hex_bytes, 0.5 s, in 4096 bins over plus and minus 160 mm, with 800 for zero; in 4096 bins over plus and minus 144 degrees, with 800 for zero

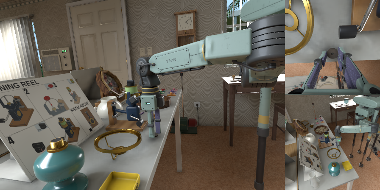R 19 276 651, 0 100 0, 32 0 95, 32. Camera 306, -2 20 98, 100 8 0

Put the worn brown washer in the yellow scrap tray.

80F4AF56B7FF7FD5D4D27
